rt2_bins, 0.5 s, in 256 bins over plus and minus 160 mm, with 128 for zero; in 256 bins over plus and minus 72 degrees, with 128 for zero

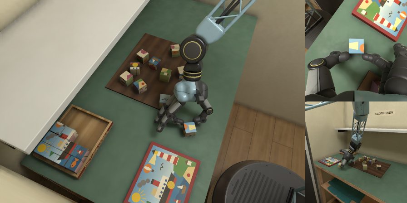R 569 84 26, -30 43 -85, 77 64 5, 32, tips 0 -29 158, 30 110 167, 0 26 160, -30 111 167. Camera 482 459 738, 29 -45 -84, -83 -56 1

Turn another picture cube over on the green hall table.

0 128 128 142 127 127 131 188 128 123 129 128 133 124 128 133 128 128 134 123
